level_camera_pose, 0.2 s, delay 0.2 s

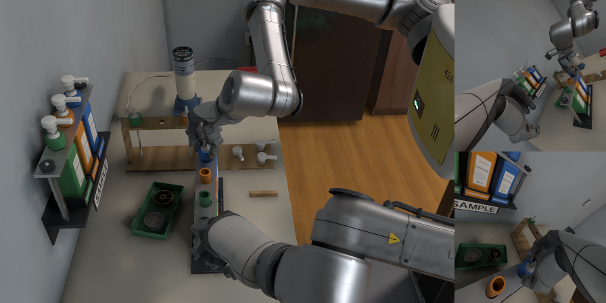R -58 668 769, -2 100 3, -63 -4 78, 25, tips 15 30 134, 26 71 135, 7 71 135, -11 46 60. L -20 575 414, -30 91 29, 65 42 -63, 30, tips 15 -28 134, 26 -73 135, 7 -74 135, -11 -43 71. Base. Camera 1638, -1 66 75, 100 2 0
R485667442498600503437496578025t500500500i500500500m500500500r500500500 L495644353470591529565542437030t500500500i500500500m500500500r500500500 B500500500

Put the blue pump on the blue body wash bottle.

R485667442496600502413496550027t500499500i500502500m500502500 Lt500501500
